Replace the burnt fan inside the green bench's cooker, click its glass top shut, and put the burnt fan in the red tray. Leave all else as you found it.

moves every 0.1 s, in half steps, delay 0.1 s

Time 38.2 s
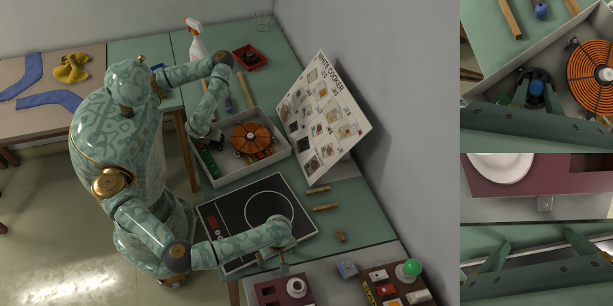C552 R525791357505600499408504460110e452734339 L469780487521586547592498462031e481714527

L500510500499500502512
hold
hold
hold
L498496499
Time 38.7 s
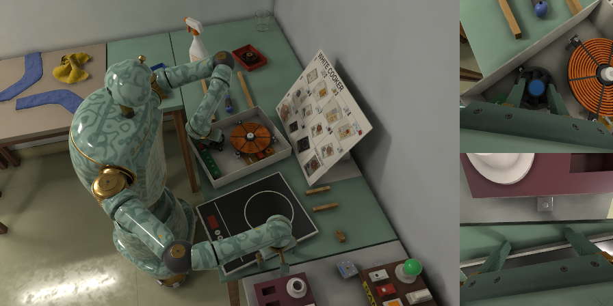C552 R525791357505600499408504460110e452735339 L470781487521586547592499462043e481715527

L500466500
L501434498499504502500
L504432489500514504500
L509450478502524507500
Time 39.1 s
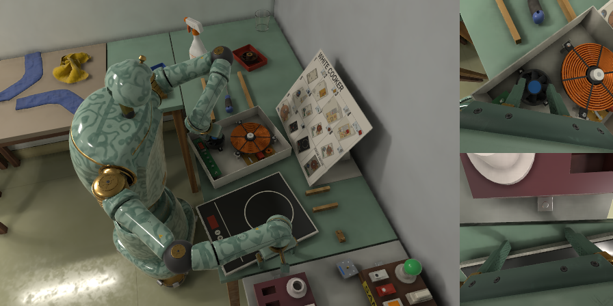C552 R525791357505600499408504460110e452734339 L470773487521586546591499459043e480710528

L514474469501532509500
L514492469500536511500
L512500468500538511500
L512500468500536511500
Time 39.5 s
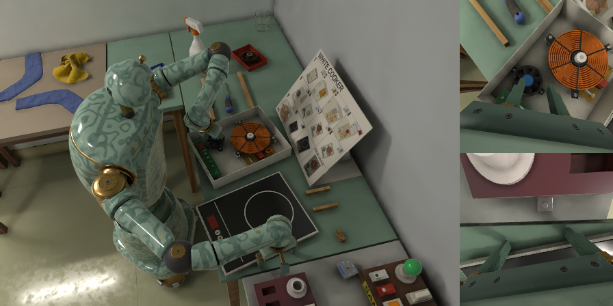C552 R525791357505600499408504460110e452734339 L473768481525588541579506439043e478704526

L513500467500536511500
L513500467500536511500
L512500468500536511500
L512500468500536511500
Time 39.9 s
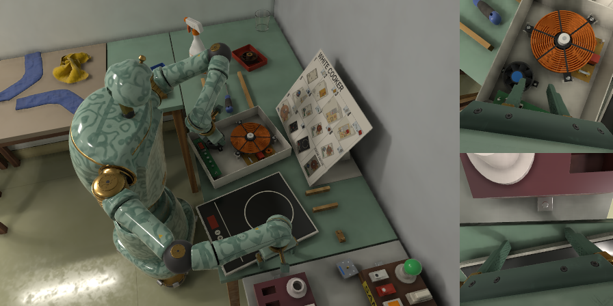C552 R525791357505600499408504460110e452734339 L476768474527590534560512421043e478703523

L513500467500536511500
L513500467500536511500
L512500468500536511500
L511502468500536511500
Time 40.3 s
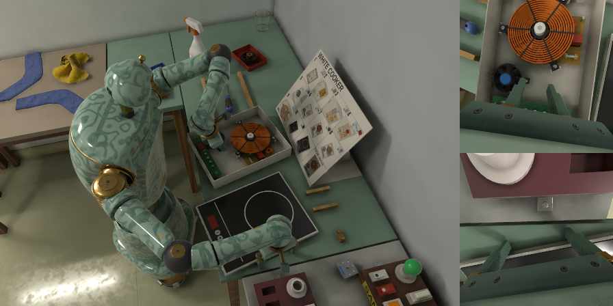C552 R525791357505600499408504460110e452734339 L479768467528592527535516408043e478703520

L511502468500536511500
L511500468500536511500
L511500468500536511500
L511500468500536511500
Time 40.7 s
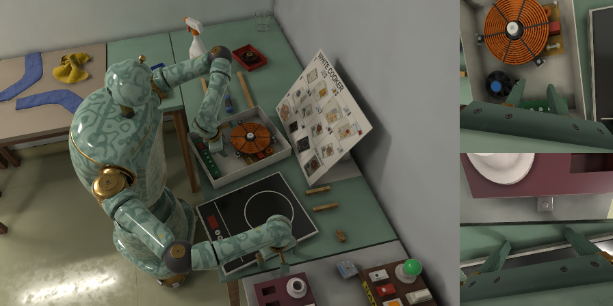C552 R525791357505600499408504460110e452734339 L481769460527594520508519402043e479703518

L511500468500536511500
L511500468500536511500
L511500468500536511500
L511500468500536511500
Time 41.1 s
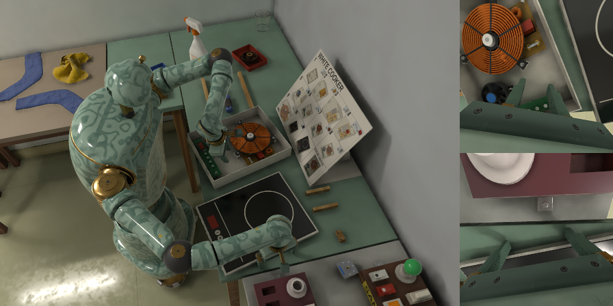C552 R525791357505600499408504460110e452734339 L484769453523596514481519404043e479704516

L510500469500536511500
L510500469500536511500
L511500468500536511500
L511500468500536511500
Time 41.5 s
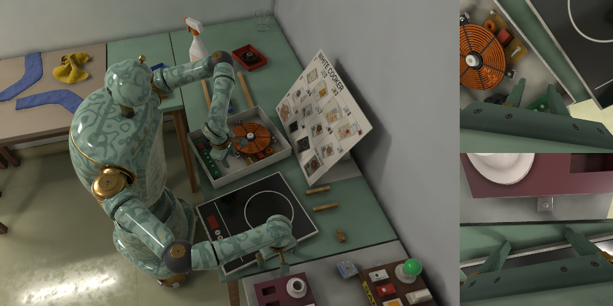C552 R525791357505600499408504460110e452734339 L486769446518598509455517412043e480705513

L510500469500536511500
L510500469500536511500
L510500469500536511500
L510500469500536511500
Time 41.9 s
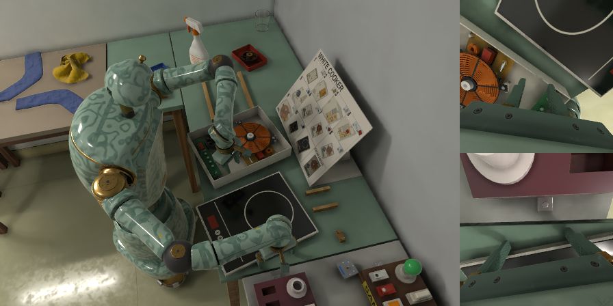C552 R525791357505600499408504460110e452734339 L489769439512599505432512428043e480706508

L508498469500536511500
L510498469500536511500
L509500471501534509500
L508500475501528509500
